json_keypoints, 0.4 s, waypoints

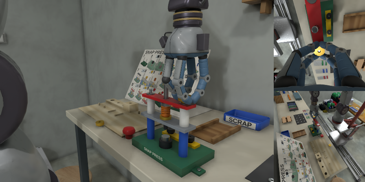R 666 -34 991, 0 0 -100, 100 -10 0, 0, tips 19 -6 144, 18 6 145, -18 7 145, -18 -8 145. Camera 325 -316 1104, 57 79 -22, 81 -59 -2
{"arm": {"points": [665.2, -34.0, 1111.3, 655.6, -33.1, 991.3, 675.5, -35.0, 991.3], "thumb": [19.3, -5.6, 144.2], "index": [18.4, 6.0, 145.0], "middle": [-18.4, 7.0, 144.7], "ring": [-18.4, -7.8, 144.9]}}

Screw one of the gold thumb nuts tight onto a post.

{"arm": {"points": [665.6, -34.6, 1112.5, 661.0, -25.4, 992.5, 670.3, -43.0, 992.4], "thumb": [18.1, 4.8, 139.0], "index": [18.4, -12.6, 134.7], "middle": [-18.4, -11.3, 135.0], "ring": [-18.4, 10.4, 135.4]}}
